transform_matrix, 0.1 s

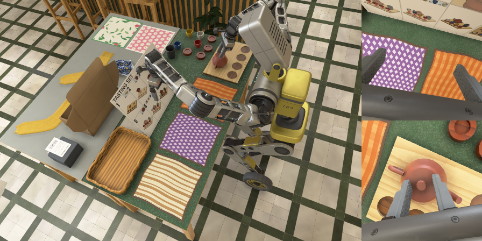R 367 -199 105, 32 21 -93, 55 -84 0, 34. L 520 238 220, 0 0 -100, 0 -100 0, 110. Base. Camera 34 868 1186, 29 -44 -85, -91 -40 -10
right matrix: 0.775 0.547 0.318 0.367 0.506 -0.837 0.206 -0.199 0.379 0.002 -0.926 0.105; gripper: 0.034
left matrix: 1.000 0.000 0.000 0.520 0.000 -1.000 0.000 0.238 0.000 0.000 -1.000 0.220; gripper: 0.110
base: 0.000 0.000 0.000

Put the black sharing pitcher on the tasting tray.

right matrix: 0.775 0.547 0.316 0.367 0.507 -0.837 0.207 -0.199 0.377 0.000 -0.926 0.118
